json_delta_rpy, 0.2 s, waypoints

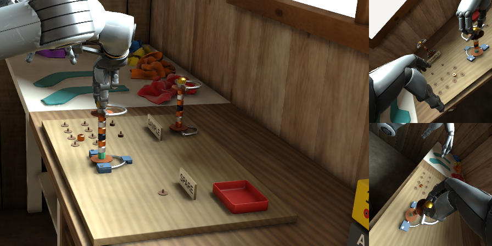R 517 50 190, 0 -1 -100, 13 99 -1, 18, tips 17 29 123, 25 64 125, 6 63 124, -13 42 57. L 441 300 240, -1 0 -100, -99 16 1, 96, tips 17 13 122, 29 -106 123, 6 -107 125, -18 -107 121. Base. Camera 116 -1359 630, 39 87 -32, 92 -39 7

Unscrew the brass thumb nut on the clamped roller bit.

{"right": {"position": {"x": 1.9, "y": -0.4, "z": 1.0}, "rotation": {"roll": 0.0, "pitch": 0.0, "yaw": 23.9}, "grip": 0.03, "thumb": {"thumb_x": 1.1, "thumb_y": 9.6, "thumb_z": -2.5}, "index": {"index_x": -0.4, "index_y": -7.4, "index_z": -2.3}, "middle": {"middle_x": 0.0, "middle_y": -3.0, "middle_z": -1.0}, "ring": {"ring_x": 0.1, "ring_y": 0.5, "ring_z": -0.5}}, "left": {"position": {"x": -0.2, "y": 0.7, "z": 0.1}}, "base": {"forward": -0.1, "left": 0.0, "turn_left": 0.0}}
